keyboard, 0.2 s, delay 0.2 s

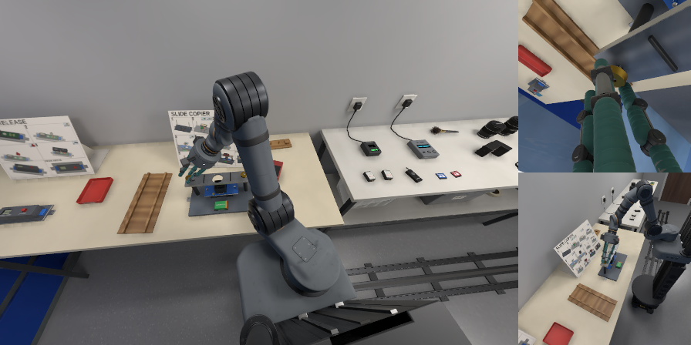R -305 595 422, -65 76 -5, 76 65 5, 33. Base. Head -13 54. Camera 760, 0 80 59, 100 0 0

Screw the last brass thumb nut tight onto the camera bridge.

> s2 x7
